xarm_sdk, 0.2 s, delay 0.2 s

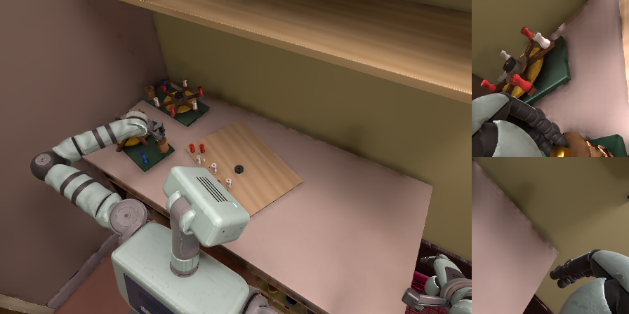R 324 -457 332, 0 0 -100, 100 0 0, 81, tips 13 -10 103, 18 89 104, 3 90 105. L 476 473 88, -3 4 -100, -93 -36 1, 11, tips 13 -26 105, 20 -50 105, 5 -50 105. Base. Camera 25 -220 919, 51 35 -79, 53 -84 -3
right.set_servo_cartesian([324.3, -456.6, 331.7, -179.9, -0.2, 90.0])
right.set_gripper_position(850)
right.move_thumb(12.6, -10.3, 103.3)
right.move_index(17.8, 89.0, 104.3)
right.move_middle(3.4, 89.6, 105.3)
left.set_servo_cartesian([475.7, 473.0, 88.4, 179.3, 2.9, -69.1])
left.set_gripper_position(116)
left.move_thumb(12.9, -26.2, 104.7)
left.move_index(20.1, -49.7, 104.9)
left.move_middle(4.9, -49.9, 105.1)
base.move(0.0, 0.0, 0.0)

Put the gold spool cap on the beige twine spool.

right.set_servo_cartesian([324.3, -456.5, 331.8, -179.8, -0.3, 90.0])
left.set_servo_cartesian([475.7, 473.2, 88.0, 179.3, 2.9, -69.1])
left.set_gripper_position(186)
left.move_thumb(13.0, -23.6, 104.8)
left.move_index(20.1, -53.1, 105.2)
left.move_middle(4.9, -53.3, 105.2)
